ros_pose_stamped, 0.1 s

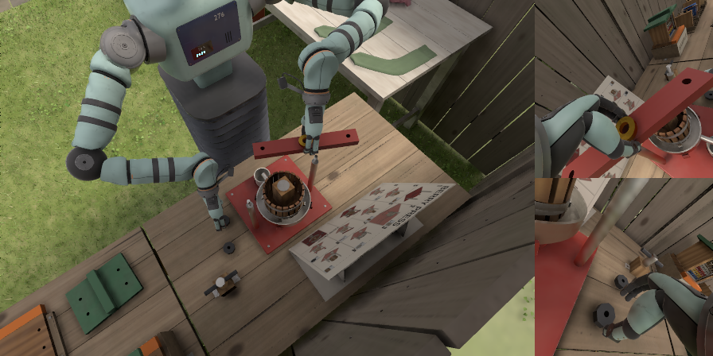R 431 -255 59, 0 0 -100, 90 -43 0, 52, tips 13 7 104, 18 71 105, 3 72 105. L 486 32 314, -7 -12 -99, -90 44 2, 35, tips 11 -15 104, 17 -62 105, 3 -63 105. Base. Camera 789 -261 966, -38 21 -90, 57 82 -5
right_pose: {position: {x: 0.4312, y: -0.2551, z: 0.0589}, orientation: {x: 0.844, y: 0.536, z: -0.001, w: 0.000}}
right_gripper: {position: 0.0523}
right_thumb: {thumb_x: 0.0125, thumb_y: 0.0067, thumb_z: 0.1043}
right_index: {index_x: 0.0177, index_y: 0.0715, index_z: 0.1053}
right_middle: {middle_x: 0.0033, middle_y: 0.0717, middle_z: 0.1054}
left_pose: {position: {x: 0.4861, y: 0.0322, z: 0.3138}, orientation: {x: 0.527, y: -0.847, z: 0.030, w: 0.063}}
left_gripper: {position: 0.0346}
left_thumb: {thumb_x: 0.0114, thumb_y: -0.0151, thumb_z: 0.1044}
left_index: {index_x: 0.0175, index_y: -0.0620, index_z: 0.1053}
left_middle: {middle_x: 0.0029, middle_y: -0.0627, middle_z: 0.1051}
base: {forward: 0.0000, left: 0.0000, turn_left: 0.000}

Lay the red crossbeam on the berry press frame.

right_pose: {position: {x: 0.4309, y: -0.2550, z: 0.0590}, orientation: {x: 0.844, y: 0.536, z: 0.000, w: 0.000}}
right_thumb: {thumb_x: 0.0130, thumb_y: 0.0071, thumb_z: 0.1043}
right_index: {index_x: 0.0177, index_y: 0.0713, index_z: 0.1053}
right_middle: {middle_x: 0.0033, middle_y: 0.0721, middle_z: 0.1053}
left_pose: {position: {x: 0.4949, y: 0.0001, z: 0.3201}, orientation: {x: 0.591, y: -0.803, z: 0.038, w: 0.059}}
left_gripper: {position: 0.0196}
left_thumb: {thumb_x: 0.0130, thumb_y: -0.0360, thumb_z: 0.0995}
left_index: {index_x: 0.0171, index_y: -0.0484, index_z: 0.1022}
left_middle: {middle_x: 0.0032, middle_y: -0.0550, middle_z: 0.1030}
